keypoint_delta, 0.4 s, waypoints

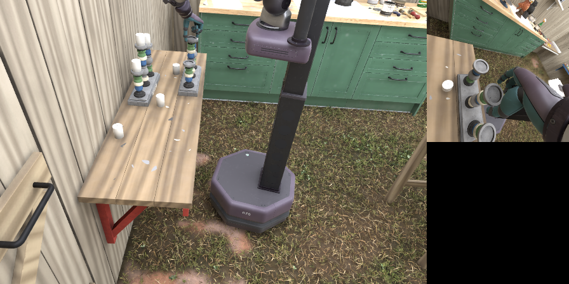R -73 571 1498, 0 100 -1, 65 1 76, 44, tips 16 6 125, 16 87 126, 7 44 70, -10 41 61, -22 40 54. Base. Camera 1625, 4 64 77, 100 -6 0

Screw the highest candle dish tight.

R499500500561501496439500511t500500500i499500500m500500504r500499505l501499505 B500500500
